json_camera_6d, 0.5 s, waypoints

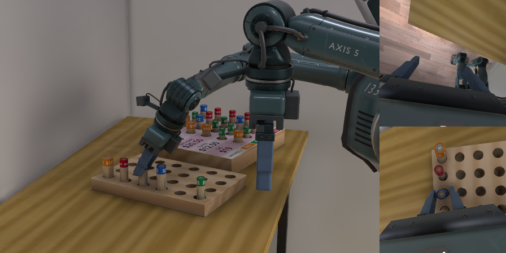R -109 95 1477, -45 79 42, 37 -26 89, 33. L 110 59 927, 0 96 28, 13 -28 95, 110. Base. Camera 583, 0 -96 -28
{"right": {"position": [-0.109, 0.095, 1.477], "rotation": [-0.812, -0.559, 0.171, 0.368, -0.261, 0.893], "gripper": 0.033}, "left": {"position": [0.110, 0.059, 0.927], "rotation": [-0.992, -0.040, 0.120, 0.127, -0.281, 0.951], "gripper": 0.110}, "base": [0.000, 0.000, 0.000]}

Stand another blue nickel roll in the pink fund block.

{"right": {"position": [-0.108, 0.096, 1.478], "rotation": [-0.812, -0.558, 0.171, 0.368, -0.261, 0.892], "gripper": 0.000}, "left": {"position": [0.110, 0.059, 0.927], "rotation": [-0.992, -0.040, 0.121, 0.127, -0.281, 0.951], "gripper": 0.110}, "base": [0.000, 0.000, 0.000]}
